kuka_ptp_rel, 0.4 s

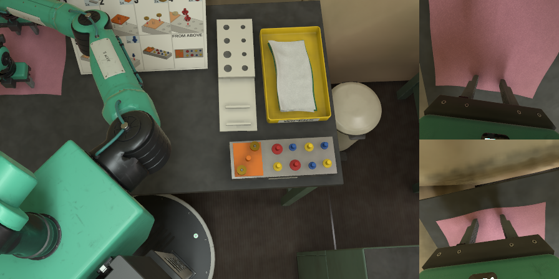R joints 66 24 -75 41 -109 76 -117, 767 -307 864, 1 0 -100, -72 -70 0, 50. L joints 69 -15 -96 41 77 -74 13, 630 -168 867, 0 0 -100, -72 -69 0, 50. Torso joints 759. Base. Camera -190 -179 2221, 17 -19 -97, -73 -68 0

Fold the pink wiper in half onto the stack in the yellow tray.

R: PTP_REL {A1 0.00, A2 -0.23, A3 0.00, A4 -0.52, A5 0.06, A6 -0.09, A7 -0.28}
R: GRIP(50.3)
L: PTP_REL {A1 -0.55, A2 -0.47, A3 -0.04, A4 -1.20, A5 -0.19, A6 0.40, A7 -0.62}
